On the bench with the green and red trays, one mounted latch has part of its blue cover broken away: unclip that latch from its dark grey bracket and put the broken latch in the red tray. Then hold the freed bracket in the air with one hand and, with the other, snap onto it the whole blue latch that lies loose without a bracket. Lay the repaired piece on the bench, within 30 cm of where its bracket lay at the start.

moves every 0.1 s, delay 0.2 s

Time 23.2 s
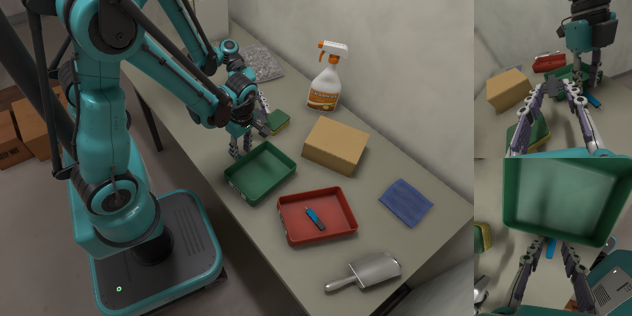C554 R501695399500600500428500431038e449560357 L514678425539526412409500459040e445584453

R500515499
hold
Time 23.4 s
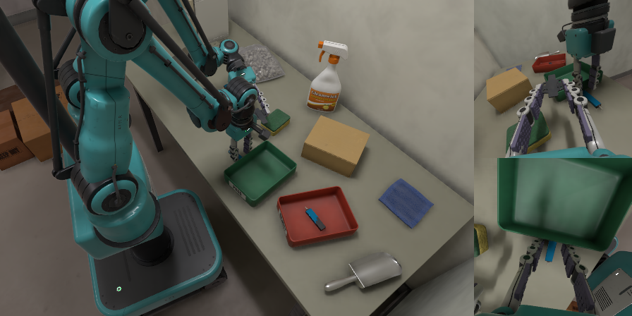C554 R501699399500600500428500431038e452562359 L514678425539526412409500459040e445584453

hold
hold
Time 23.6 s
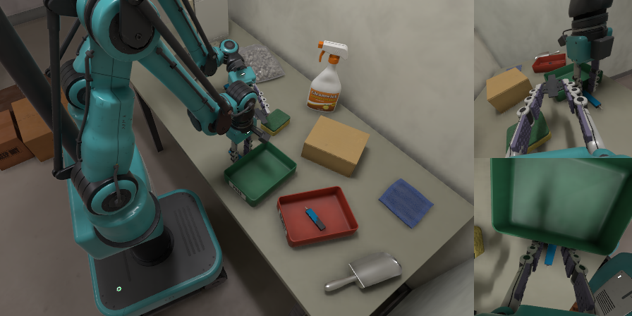C554 R501701399500600500428500431038e454563361 L514678425539526412409500459040e445584453

R499499500500500500462
hold
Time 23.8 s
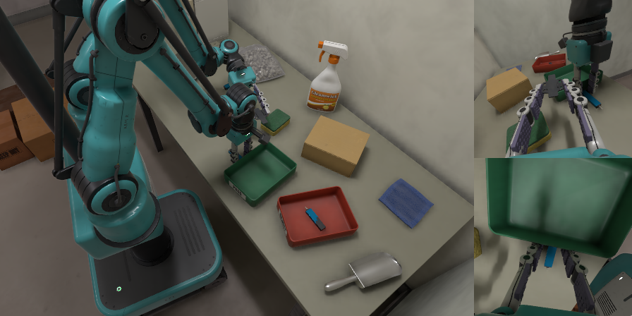C554 R501703399500600500428500431038e455563361 L514678425539526412409500459040e445584453

hold
hold
R500499499
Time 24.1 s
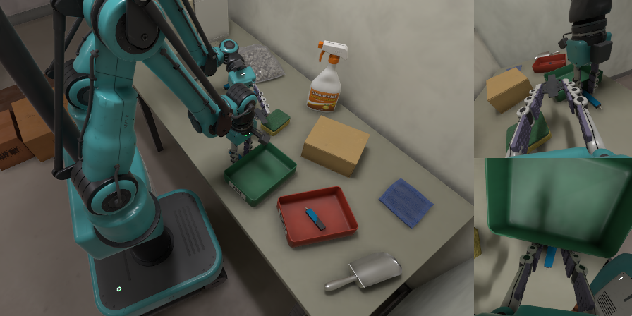C554 R501703399500600500428500431038e456564362 L514678425539526412409500459040e445584453

hold
R500498499
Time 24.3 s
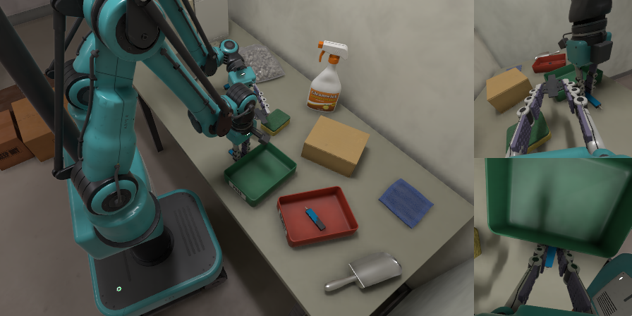C554 R501703399500600500428500431017e456564362 L514678425539526412409500459040e445584453

R499490501
R500480502
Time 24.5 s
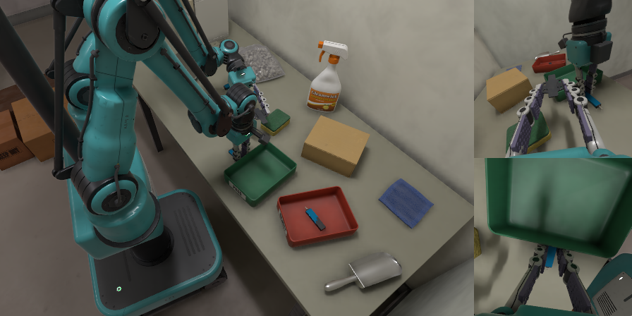C554 R501703399500600500428500431017e456564362 L514678425539526412409500459040e445584453

R500464505500503500500
R501450506500507500500
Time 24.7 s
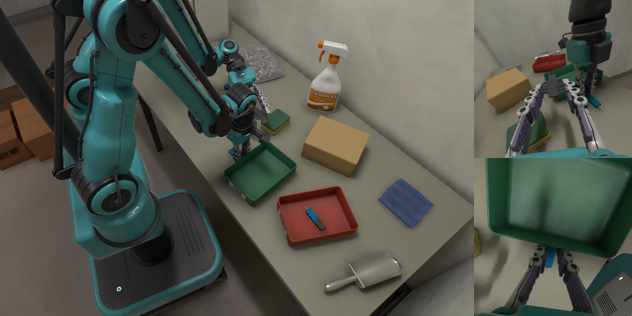C554 R501702399500600500428500431017e455563361 L514678425539526412409500459040e445584453

R503439508500512500500
R506433509500517500500
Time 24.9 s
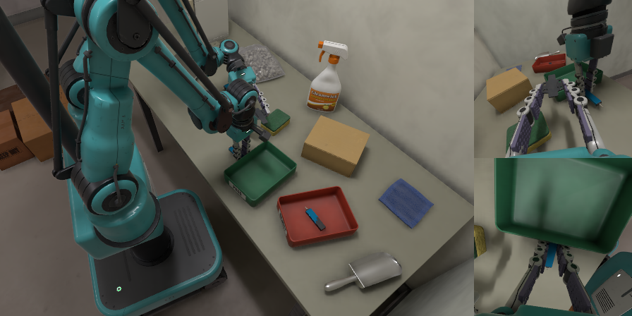C554 R501698399500600500427500431017e452562359 L514678425539526412409500459040e445584453

R509433509500519500500
R511437509500520499500
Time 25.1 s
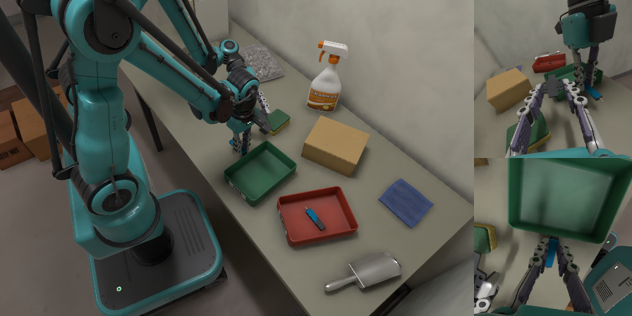C554 R501690401500600500424500435017e446559354 L514678425539526412409500459040e445584453

R511448507500518499500
R510460506500514499500
